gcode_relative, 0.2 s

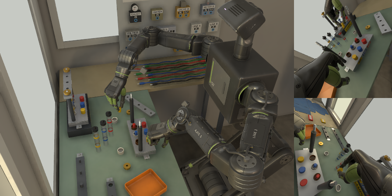R 525 -76 146, -2 9 -100, 76 65 4, 4, tips 15 32 124, 16 56 126, 6 45 65, -10 42 58, -22 41 53. L 400 115 81, 4 -2 -100, -87 49 -4, 25, tips 15 -19 125, 15 -75 126, 6 -43 74, -10 -40 66, -21 -39 59. Base. Camera 625 874 959, -18 -76 -63, -97 24 0

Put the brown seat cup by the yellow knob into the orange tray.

T1 G91 G1 X6.1 Y-32.8 Z-21.5 A0.1 B0.0 C-1.9 S0.0
T2 G91 G1 X-5.2 Y-37.7 Z1.6 A3.1 B-2.4 C-3.2 S20.6
T2 M100 (thumb) 0.5 -1.2 -0.5
T2 M100 (index) 0.5 2.6 -0.5
